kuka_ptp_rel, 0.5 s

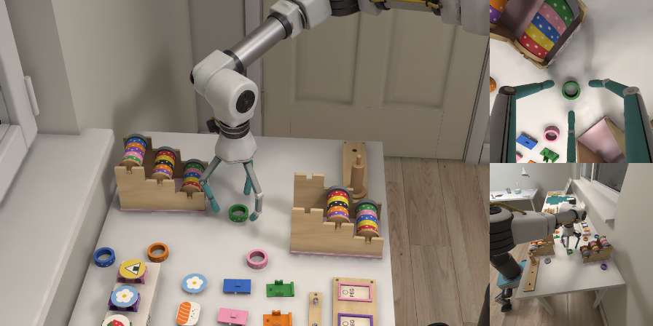R joints 80 49 -93 82 -97 77 34, 571 -257 33, -1 0 -100, -100 1 1, 81, tips 0 -47 199, 41 24 199, -40 23 199. Torso joints 324. Base. Camera 712 891 1115, -10 -76 -64, -99 15 -2

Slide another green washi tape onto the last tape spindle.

PTP_REL {A1 -1.08, A2 -0.32, A3 -0.31, A4 -0.33, A5 -1.06, A6 -1.57, A7 0.28}
GRIP(65.2)
SET_thumb({thumb_x 0.0, thumb_y 10.8, thumb_z 0.0})
SET_index({index_x -9.6, index_y -6.2, index_z 0.1})
SET_middle({middle_x 8.9, middle_y -4.9, middle_z -0.1})
